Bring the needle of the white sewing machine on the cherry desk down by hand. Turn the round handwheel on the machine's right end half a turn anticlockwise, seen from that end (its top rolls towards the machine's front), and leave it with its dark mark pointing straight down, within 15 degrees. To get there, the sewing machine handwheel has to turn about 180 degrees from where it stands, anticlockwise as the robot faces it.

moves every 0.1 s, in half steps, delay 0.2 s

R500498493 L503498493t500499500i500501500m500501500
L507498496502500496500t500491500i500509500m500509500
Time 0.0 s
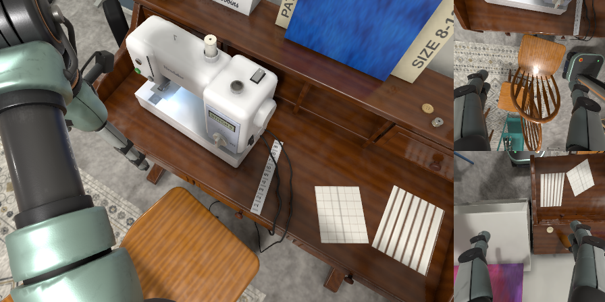C567 R672594277500600500414500550126t500425646i512574647m488574647e663554200 L452610299500600500587500450126t500575645i512426647m488426647e486570229

L511500498505498489500t500488500i500512500m500512500
L523504502509494477500t500489500i500511500m500511500
L535508506514492464500t500491500i500511500m500511500
L550510510517490450500t500493500i500510500m500510500
L560510515519490439500t500494500i500504500m500504500
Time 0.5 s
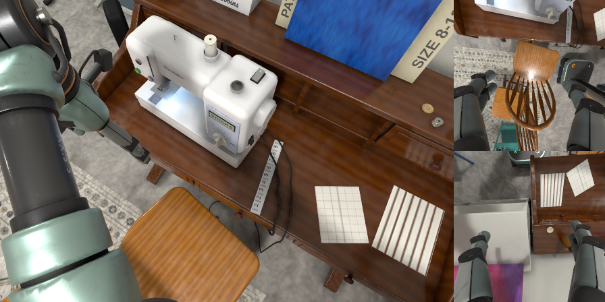C567 R672594277500600500414500550126t500425646i512574647m488574647e663554200 L456610300512599505587492452108t500563646i512438647m488438647e486570229

L566508516517490436500t500494500i500504500m500504500e503526505
R501500494 L566504516514490438500t500502500e503532508
L559502513513492443500e503534508
L557500510511496447500t500498500e502530506
L552498506508496451500t500492500i500506500m500506500e502524503
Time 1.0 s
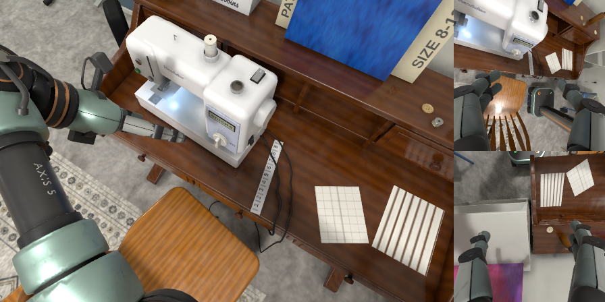C567 R672594277500600500414500550126t500425646i512574647m488574647e663554200 L473612306560577523576453456094t500557646i512446647m488446647e486578230

Re499500503 L548494504507496452500t500496500i500501500m500501500e502520503
L543492500507498452500t500493500i500505500m500505500e502520499
L545492499507500452500t500501500i500498500m500498500e499520496
L547490498507500450500e498528494
Re501504504 L552486494508502440500e496536491
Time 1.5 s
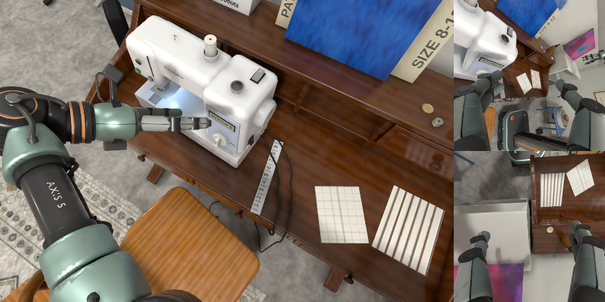C567 R672594277500600500414500550126t500425646i512574647m488574647e663554200 L486611310586541529550427453085t500551646i512450647m488450647e487584232

L550484488508504432500e492542488
L547484483508504432500e492542484
Re499504498 L544484480507504431500e492544481
L542484479506504429500
L540486478504504430500
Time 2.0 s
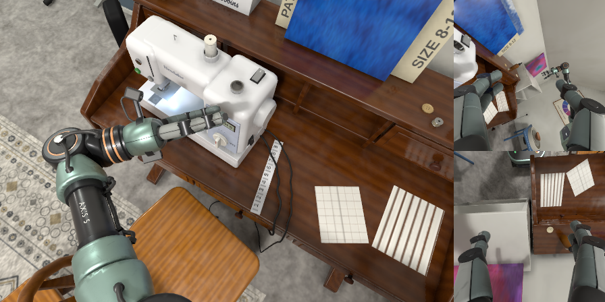C567 R672594277500600500414500550126t500425646i512574647m488574647e663554200 L498607309595487527503415447089t500553646i512448647m488448647e486593229

L538486477502502431500
L536492478499500431500
L533496481496496433500
L535500484491494432500
L534506487486492432500
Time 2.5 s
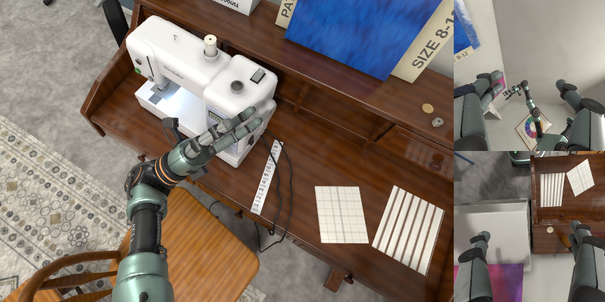C567 R672594277500600500414500550126t500425646i512574647m488574647e663554200 L507604305568431525451432446089t500553646i512448647m488448647e484604223

L534512489483492435500
L533516495479490437500
L535522498477490436500
L536528503475492437500
L534532508476494439500
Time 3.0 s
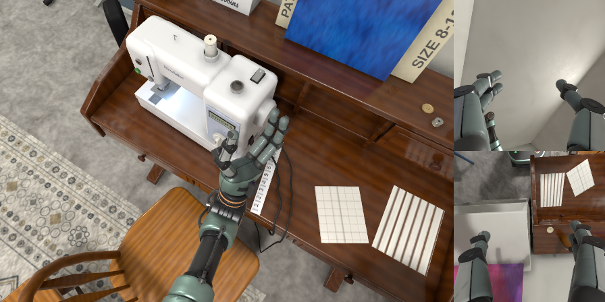C567 R672594277500600500414500550126t500425646i512574647m488574647e663555200 L515607304513410541422465447089t500553646i512448647m488448647e486618214

L536540514475494437500
L539548519477494436500
L542556523478494438500
L543564529481494438500
L548572535481492436500
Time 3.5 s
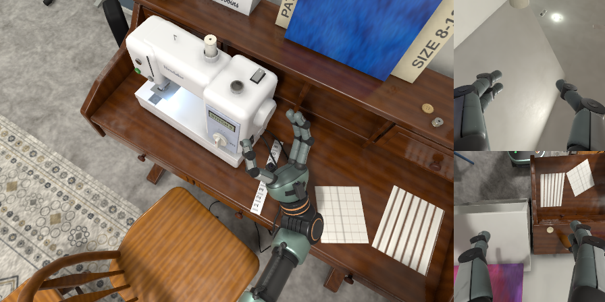C567 R672594277500600500414500550126t500425646i512574647m488574647e663555200 L523619308459429557416504445089t500553646i512448647m488448647e505644207

L551578540479488437500
L554586545477486436500
L552582545477488443500
L542564537478488457500
L529546526482492469500
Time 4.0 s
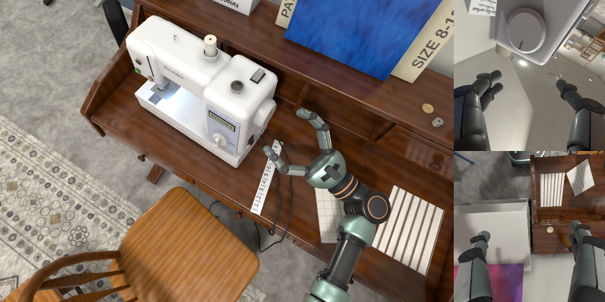C567 R672594277500600500414500550126t500425646i512574647m488574647e663555200 L536642320423476560436538433089t500553646i512448647m488448647e541658213

L520530516487494480500
L512516507492498488500
L504502502497500495500
hold
hold
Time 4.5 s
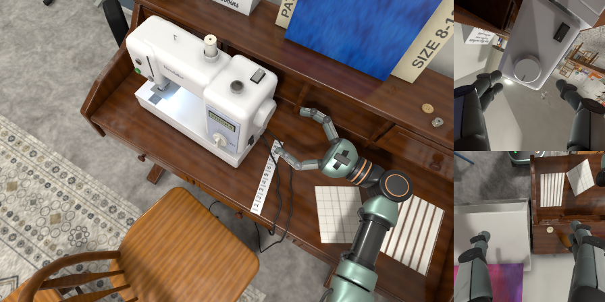C567 R672594277500600500414500550126t500425646i512574647m488574647e663554200 L542653326417500556449542425089t500553646i512448647m488448647e554655222

hold
hold
L499496496
L498494494
hold
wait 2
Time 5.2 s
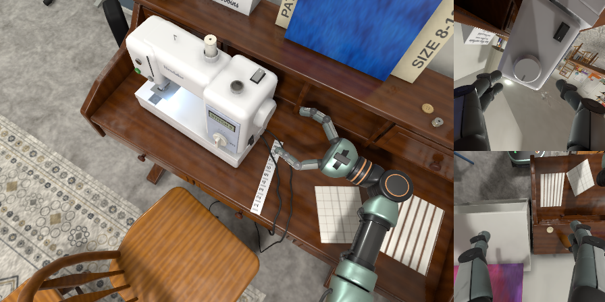C567 R672594277500600500414500550126t500425646i512574647m488574647e663554200 L541652326417500556449542425089t500553646i512448647m488448647e554655221

L488496508t500494500i500504500m500504500
L473494521
L461492531i500504500m500504500
L456492534i500504500m500504500
L458494531500502500500i500504500m500504500
L465494526i500504500m500504500
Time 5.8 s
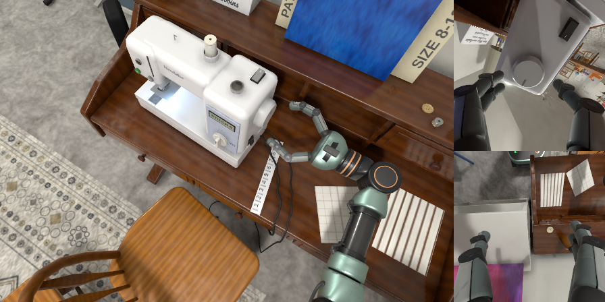C567 R672594277500600500414500550126t500425646i512574647m488574647e663554200 L535652331417500556449542425080t500548646i512451647m488451647e551653225

L473494518t500498500i500505500m500505500
L484496508i500505500m500505500
L494498502t500497500i500505500m500505500
Lt500497500i500505500m500505500
Li500505500m500505500
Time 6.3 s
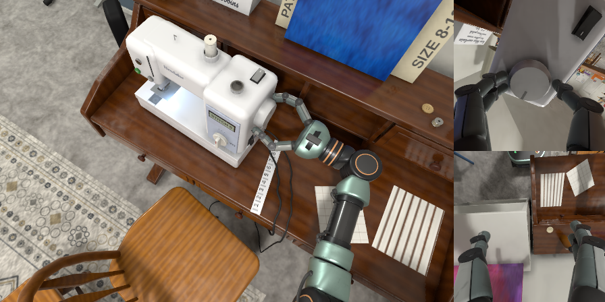C567 R672594277500600500414500550126t500425646i512574647m488574647e663554200 L527651337418500557448542425072t500546646i512458647m488458647e546650229

Lt500496500i500505500m500505500
Li500500499m500500499
L499496496502500499500t500496499i500503499m500503499
L499496496512500492500t500487498i500510498m500510498
L501496497527500482500t500479496i500518497m500518497
L501496497550500467500t500477496i500520497m500520497
L502496496570500451500t500476495i500521497m500521497
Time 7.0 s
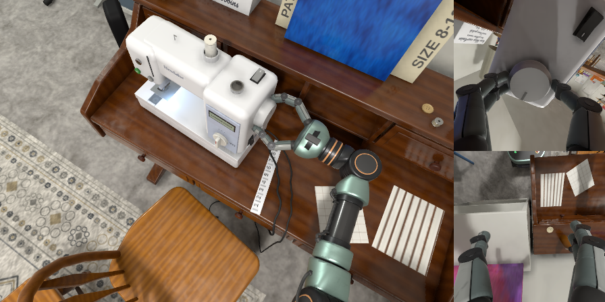C567 R672594277500600500414500550126t500425646i512574647m488574647e663554200 L527651337418500557449545427065t500542646i512460646m488460646e545650229

L501496494579500442500
L499496496581500441500
L499498496584500442500
L502498496584500442500
L502498496583500440500
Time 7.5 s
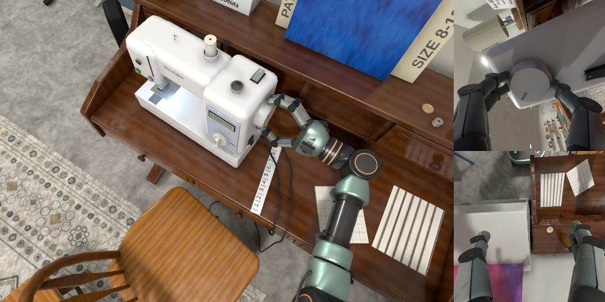C567 R672594277500600500414500550126t500425646i512574647m488574647e663554200 L527651337418500557481594472063t500542645i512462646m488462646e545650229

L501498497581500441500
L501498497582500443500
L502498496582500443500
L501498497583500440500
L501496497584500439500
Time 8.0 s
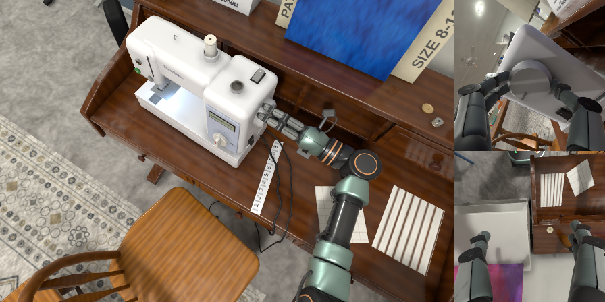C567 R672594277500600500414500550126t500425646i512574647m488574647e663554200 L527651337418500557532582547063t500542645i512462646m488462646e546650229

L502496496584500442500
L502496499580500444500
L502496499575500447500
L503496498565500454500
L502496499547500466500
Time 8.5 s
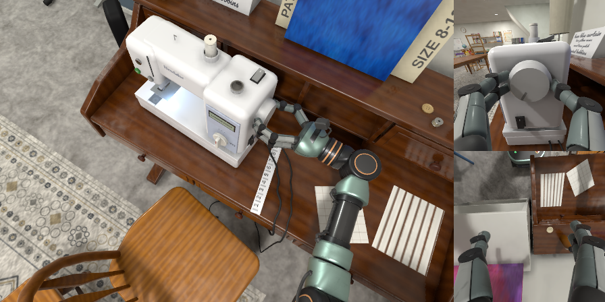C567 R672594277500600500414500550126t500425646i512574647m488574647e663554200 L527651337418500557557504582063t500541645i512462647m488462646e545650229

L501496497530500480500
L502496496513500491500
hold
hold
hold
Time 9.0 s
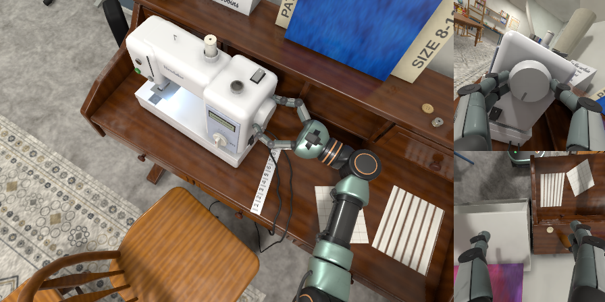C567 R672594277500600500414500550126t500425646i512574647m488574647e663554200 L527651337418500557552458575063t500541645i512462647m488461647e546650230

Lt500488499i500511499m500511499
L505496497t500500499i500501500m500501500
Lt500502500i500499500m500499500
L507496493t500503500i500498500m500497500
L517496486t500503500i500497500m500497500
L527496479t500507500i500491500m500492500
L544496466t500515500i500483500m500484500
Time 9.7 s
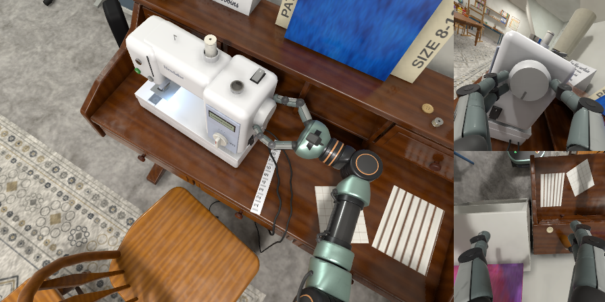C567 R672594277500600500414500550126t500425646i512574647m488574647e663554200 L528651336418500557552459575068t500544645i512459647m488459647e546650229

L558496454t500517501i500480500m500481500
L567498448t500513500
L564498452i500493499
L554498459
L536496471
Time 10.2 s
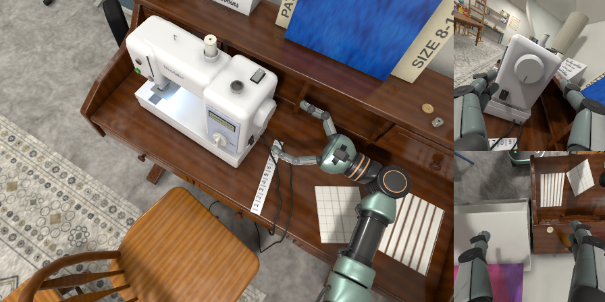C567 R672594277500600500414500550126t500425646i512574647m488574647e663554200 L542651327418500557552459575106t500562646i512439647m488439647e553654223

L516496484
hold
hold
hold
hold
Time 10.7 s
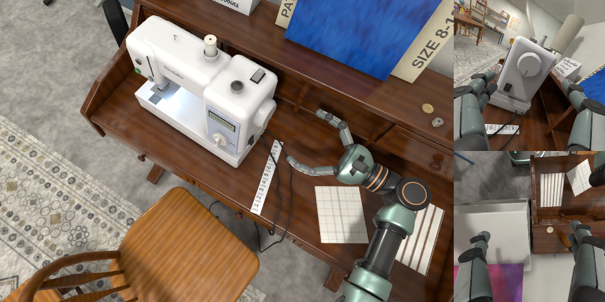C567 R672594277500600500414500550126t500425646i512574647m488574647e663555200 L549651322418500557552459575108t500563645i512438646m488438647e559656218

hold
hold
hold
hold
hold
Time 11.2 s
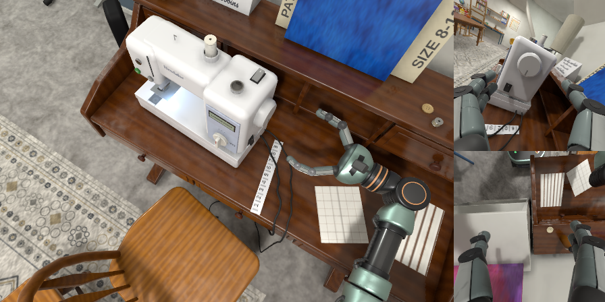C567 R672594277500600500414500550126t500425646i512574647m488574647e663554200 L549651322418500557552459575108t500563645i512438646m488438647e559656218

hold
hold
hold
hold
hold
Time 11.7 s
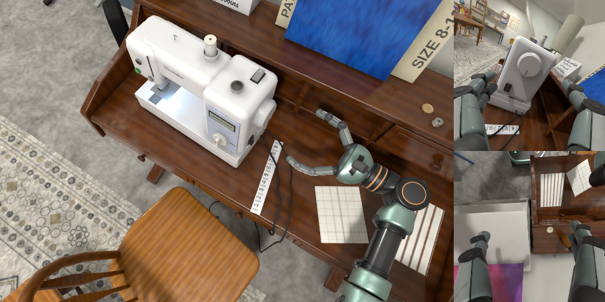C567 R672594277500600500414500550126t500425646i512574647m488574647e663554200 L549651322418500557552459575108t500563645i512438646m488438647e559656218

done
